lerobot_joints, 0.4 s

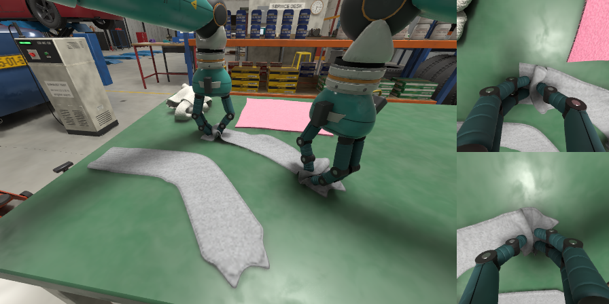R joints 81 45 -78 96 81 -79 -143, 458 -110 839, 0 0 -100, -85 -52 0, 11, tips 0 -19 146, 12 10 147, -12 10 147. L joints 87 26 -76 46 -93 80 -54, 603 113 838, 0 0 -100, 0 -100 0, 10, tips 0 14 146, 12 -13 146, -12 -13 147. Torso joints 477. Base. Head 9 34. Camera 195 13 1048, 82 12 -56, 15 -99 0
{"right_j1.pos": 81.4, "right_j2.pos": 45.2, "right_j3.pos": -78.4, "right_j4.pos": 96.3, "right_j5.pos": 80.9, "right_j6.pos": -78.9, "right_j7.pos": -142.9, "right_grip.pos": 9, "right_thumb_x.pos": 0.0, "right_thumb_y.pos": -18.6, "right_thumb_z.pos": 146.0, "right_index_x.pos": 11.5, "right_index_y.pos": 10.0, "right_index_z.pos": 146.6, "right_middle_x.pos": -11.5, "right_middle_y.pos": 9.7, "right_middle_z.pos": 146.7, "left_j1.pos": 86.8, "left_j2.pos": 26.4, "left_j3.pos": -76.1, "left_j4.pos": 45.5, "left_j5.pos": -93.3, "left_j6.pos": 79.5, "left_j7.pos": -53.6, "left_grip.pos": 8, "left_thumb_x.pos": 0.0, "left_thumb_y.pos": 14.4, "left_thumb_z.pos": 146.3, "left_index_x.pos": 11.5, "left_index_y.pos": -13.4, "left_index_z.pos": 146.4, "left_middle_x.pos": -11.5, "left_middle_y.pos": -12.6, "left_middle_z.pos": 146.6, "t1.pos": 476.8, "forward.pos": 0.0, "left.pos": 0.0, "turn_left.pos": 0.0, "pan.pos": 8.6, "tilt.pos": 34.4}

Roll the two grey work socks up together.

{"right_j1.pos": 81.4, "right_j2.pos": 45.1, "right_j3.pos": -78.5, "right_j4.pos": 95.9, "right_j5.pos": 81.0, "right_j6.pos": -79.0, "right_j7.pos": -143.1, "right_grip.pos": 3, "right_thumb_x.pos": 0.0, "right_thumb_y.pos": -18.1, "right_thumb_z.pos": 145.8, "right_index_x.pos": 11.5, "right_index_y.pos": 2.3, "right_index_z.pos": 146.6, "right_middle_x.pos": -11.5, "right_middle_y.pos": 2.1, "right_middle_z.pos": 146.8, "left_j1.pos": 86.7, "left_j2.pos": 26.4, "left_j3.pos": -76.2, "left_j4.pos": 45.3, "left_j5.pos": -93.4, "left_j6.pos": 79.5, "left_j7.pos": -53.8, "left_grip.pos": 2, "left_thumb_x.pos": 0.0, "left_thumb_y.pos": 13.7, "left_thumb_z.pos": 145.4, "left_index_x.pos": 11.5, "left_index_y.pos": -5.5, "left_index_z.pos": 146.4, "left_middle_x.pos": -11.5, "left_middle_y.pos": -4.9, "left_middle_z.pos": 146.6, "t1.pos": 476.4, "forward.pos": 0.0, "left.pos": 0.1, "turn_left.pos": 0.0, "pan.pos": 8.4, "tilt.pos": 34.6}
